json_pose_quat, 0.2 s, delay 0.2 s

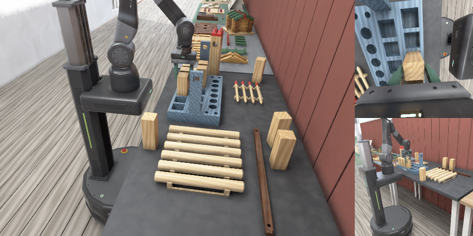R 352 0 955, 0 0 -100, -100 2 0, 57. Base. Camera 487 -1086 1454, -12 82 -56, 99 15 1
{"arm": {"position": [0.352, 0.000, 0.955], "rotation": [0.001, 0.699, -0.715, -0.001], "gripper": 0.057}, "base": [0.000, 0.000, 0.000]}

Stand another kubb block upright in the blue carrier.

{"arm": {"position": [0.351, -0.005, 0.989], "rotation": [0.000, 0.699, -0.715, 0.000]}}
